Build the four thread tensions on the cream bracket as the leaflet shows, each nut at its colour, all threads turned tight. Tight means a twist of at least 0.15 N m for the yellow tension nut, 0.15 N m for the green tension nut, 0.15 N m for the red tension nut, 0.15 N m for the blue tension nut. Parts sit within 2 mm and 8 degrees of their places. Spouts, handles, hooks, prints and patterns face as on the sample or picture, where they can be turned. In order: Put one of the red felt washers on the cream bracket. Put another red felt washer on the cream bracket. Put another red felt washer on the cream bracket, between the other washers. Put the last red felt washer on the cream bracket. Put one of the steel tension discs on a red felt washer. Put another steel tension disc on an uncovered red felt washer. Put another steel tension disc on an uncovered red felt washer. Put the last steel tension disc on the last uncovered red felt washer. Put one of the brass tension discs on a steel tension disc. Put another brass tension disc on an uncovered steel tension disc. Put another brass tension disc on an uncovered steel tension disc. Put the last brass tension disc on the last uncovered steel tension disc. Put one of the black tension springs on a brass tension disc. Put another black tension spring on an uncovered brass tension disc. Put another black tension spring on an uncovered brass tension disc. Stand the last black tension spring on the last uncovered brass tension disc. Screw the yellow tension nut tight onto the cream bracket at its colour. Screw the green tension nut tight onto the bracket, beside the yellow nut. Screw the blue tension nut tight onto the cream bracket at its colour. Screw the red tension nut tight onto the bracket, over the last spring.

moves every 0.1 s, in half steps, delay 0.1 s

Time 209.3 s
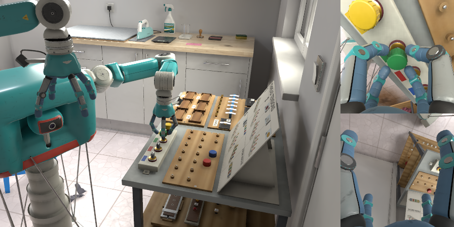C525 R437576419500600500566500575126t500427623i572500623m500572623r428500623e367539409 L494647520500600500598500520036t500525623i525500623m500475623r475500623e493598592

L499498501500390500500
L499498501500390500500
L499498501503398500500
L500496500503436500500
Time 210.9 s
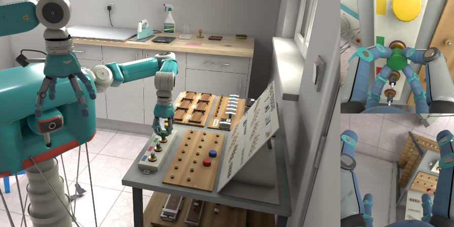C525 R437576419500600500566500575126t500427623i572500623m500572623r428500623e367538409 L494647520500600500589500545025t500519623i520500623m500480622r481500623e493598592

L499496501497608500500i494500497r505500498
L499496501497610500500m500506498r506500498
L499496501499610499500
L500496500499608499500i494500498r507500497
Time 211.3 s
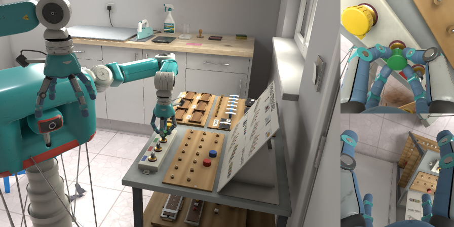C525 R437576419500600500566500575126t500427623i572500623m500572623r428500623e367538409 L494647520500600500594500465025t500519623i519500622m500480622r481500623e493599592

L500496500500608500500
L499496501499610501500t500495498
L499496501497610500500i493500497m500507497
L499496501497608500500
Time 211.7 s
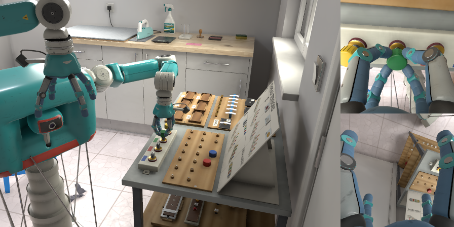C525 R437576419500600500566500575126t500427623i572500623m500572623r428500623e367538409 L494647520500600500538500408025t500519623i519500622m500480623r481500623e493600592

L499496501499608499500t500494498r508500497
L500496500499610499500t500494497m500507497e501498501
L500496500499610501500i493500497r509500496
L500496500499608501500t500493497i492500497m500508497
